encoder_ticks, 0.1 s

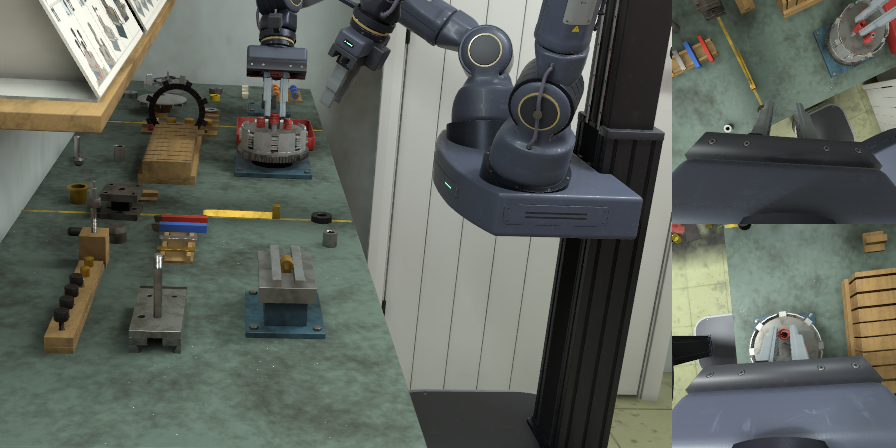R joints 19 56 59 89 -44 57 -40, 509 13 114, 2 50 -87, 100 -4 0, 16. L joints -27 0 -29 114 -7 45 -33, 428 237 194, 36 -22 -91, -51 -86 1, 30. Torso joints 503. Base. Camera 607 1759 507, -12 -94 -33, -99 11 7
2261,2680,2716,3056,1542,2698,1592,16,1746,2051,1715,3344,1969,2555,1672,30,503,0,0,2048

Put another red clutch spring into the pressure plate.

2263,2688,2707,3062,1534,2684,1591,0,1746,2051,1715,3344,1969,2555,1672,30,503,0,0,2048
